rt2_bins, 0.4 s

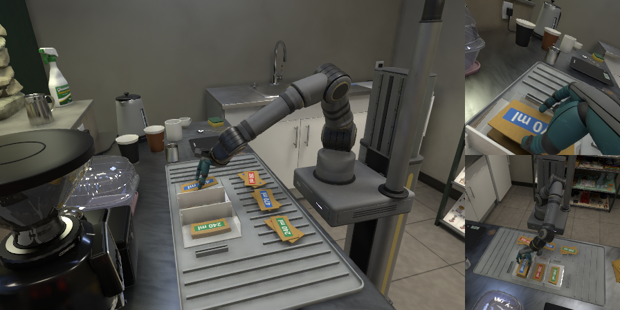R 559 23 67, 42 0 -91, 1 -100 0, 28, tips 13 12 104, 14 67 105, 5 38 53. Base. Camera 632 835 509, -20 -89 -40, -97 24 -3

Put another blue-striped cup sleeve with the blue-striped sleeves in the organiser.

0 127 128 109 128 128 128 215 128 128 128 128 128 128 128 128 128 128 128 128
